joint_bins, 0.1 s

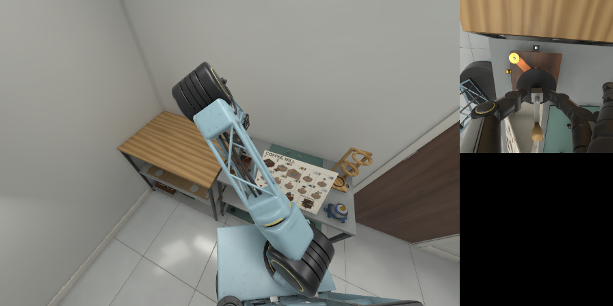R joints -40 49 -43 109 46 40 -1, 690 70 185, 2 -6 -100, 88 -47 5, 33, tips 0 -29 176, 30 122 159, 0 27 178, -30 122 159. Torso joints 658. Base. Camera 17 197 985, 64 -5 -77, -8 -100 0

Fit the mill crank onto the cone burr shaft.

128 128 128 128 128 128 128 55 128 128 128 128 129 127 128 128 128 128 128 128 128 128 128 128
